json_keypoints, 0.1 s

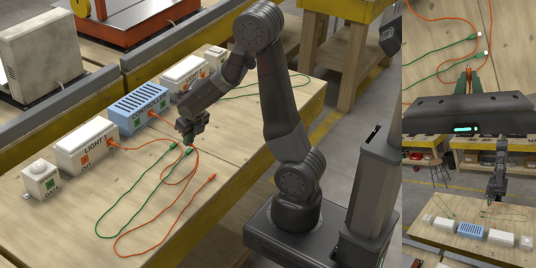R 485 -27 967, 25 -5 -97, -19 -98 0, 11. Base. Camera -352 974 1987, 49 -63 -61, -80 -60 -2
{"arm": {"points": [455.1, -21.6, 1083.5, 488.0, -11.6, 967.5, 482.2, -42.3, 967.4]}, "base": [0.0, 0.0, 0.000]}

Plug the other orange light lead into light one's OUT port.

{"arm": {"points": [472.7, -22.1, 1087.1, 503.4, -12.5, 971.0, 502.8, -33.0, 971.0]}, "base": [-0.1, 0.0, 0.000]}
